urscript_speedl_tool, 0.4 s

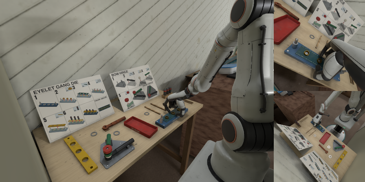R 235 523 805, -2 100 0, -67 -1 74, 27, tips 23 34 155, 24 99 156, 9 64 89, -14 61 79, -31 59 72. Base. Camera 546, -1 39 92, 100 2 0

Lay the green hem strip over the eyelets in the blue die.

speedl(in_tool([0.000, 0.001, 0.005, 0.00, 0.00, 0.00]), a=5)
rq_move(201)
set_thumb([-0.003, -0.029, 0.007])
set_index([-0.003, 0.025, 0.008])
set_middle([0.000, 0.000, 0.000])
set_ring([0.000, 0.000, 0.000])
set_little([0.000, 0.000, 0.000])
set_base([0.000, 0.000, 0.000])
